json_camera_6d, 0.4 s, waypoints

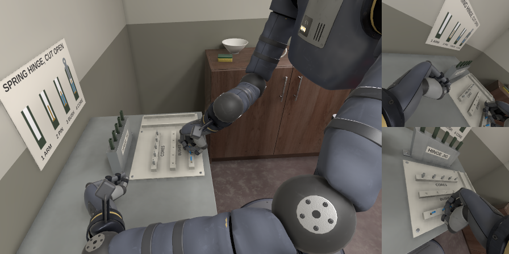R 5 82 728, 2 82 57, -77 -36 53, 0, tips 18 45 98, 19 55 109, 7 43 68, -10 41 60, -21 40 54. L -169 126 575, 32 -24 92, 94 17 -29, 0, tips 14 -39 123, 22 -48 125, 4 -49 125, -12 -51 122, -28 -53 110. Base. Camera 499, -3 -81 -58
{"right": {"position": [0.005, 0.082, 0.728], "rotation": [-0.642, 0.451, -0.620, -0.766, -0.357, 0.535], "gripper": 0.000, "thumb": [0.018, 0.045, 0.098], "index": [0.019, 0.055, 0.109], "middle": [0.007, 0.043, 0.068], "ring": [-0.010, 0.041, 0.060], "little": [-0.021, 0.040, 0.054]}, "left": {"position": [-0.169, 0.126, 0.575], "rotation": [0.085, -0.955, -0.283, 0.943, 0.168, -0.287], "gripper": 0.000, "thumb": [0.014, -0.039, 0.123], "index": [0.022, -0.048, 0.125], "middle": [0.004, -0.049, 0.125], "ring": [-0.012, -0.051, 0.122], "little": [-0.028, -0.053, 0.110]}, "base": [0.000, 0.000, 0.000]}

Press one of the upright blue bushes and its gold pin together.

{"right": {"position": [0.004, 0.082, 0.729], "rotation": [-0.641, 0.464, -0.611, -0.766, -0.352, 0.537], "gripper": 0.000, "thumb": [0.018, 0.042, 0.105], "index": [0.020, 0.051, 0.107], "middle": [0.007, 0.043, 0.068], "ring": [-0.010, 0.042, 0.059], "little": [-0.021, 0.040, 0.054]}, "left": {"position": [-0.170, 0.127, 0.576], "rotation": [0.083, -0.956, -0.283, 0.943, 0.167, -0.288], "gripper": 0.000, "thumb": [0.014, -0.042, 0.123], "index": [0.022, -0.050, 0.125], "middle": [0.004, -0.049, 0.124], "ring": [-0.012, -0.051, 0.122], "little": [-0.027, -0.054, 0.110]}, "base": [0.000, 0.000, 0.000]}
